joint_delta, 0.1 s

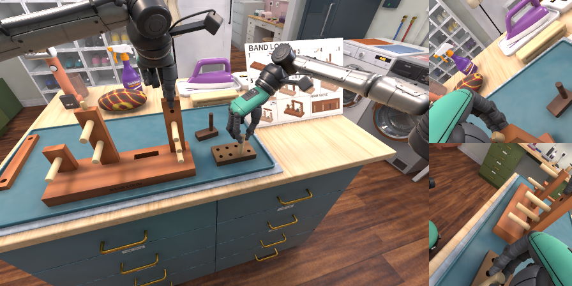R joints 100 30 -95 59 134 -84 -78, 556 -116 85, -10 2 -99, -26 96 4, 6, tips 15 35 124, 24 57 125, 6 56 125, -10 40 64, -21 39 57. L joints 110 31 -85 95 66 -90 74, 570 72 199, 0 -1 -100, -98 -20 0, 13, tips 14 -31 124, 22 -59 125, 6 -59 125, -10 -43 56, -22 -42 51. Torso joints 243. Base. Head -4 33. Camera 144 -6 416, 76 -6 -65, -7 -100 1

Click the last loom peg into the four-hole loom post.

R501499501499500498501494t503521492i497488495m499490495r500500497l501501497 L500500500500499500500487t507458479i498525487m499520489r500500500l501501501 B500500500
